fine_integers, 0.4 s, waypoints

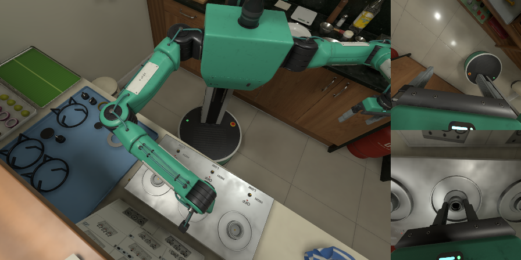R 660 -140 92, 0 -1 -100, -28 -96 1, 39. L 312 505 245, 0 0 -100, 0 -100 0, 110. Base. Camera 726 -186 833, -46 4 -89, -6 100 7
65998,-13974,9242,30988,-4488,-43,3852,31178,50479,24491,-31415,-5,26,11000,0,0,0

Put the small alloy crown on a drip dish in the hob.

66025,-14000,9056,30975,-4482,-57,5352,31226,50495,24466,-31415,-5,32,11000,-1,0,-2
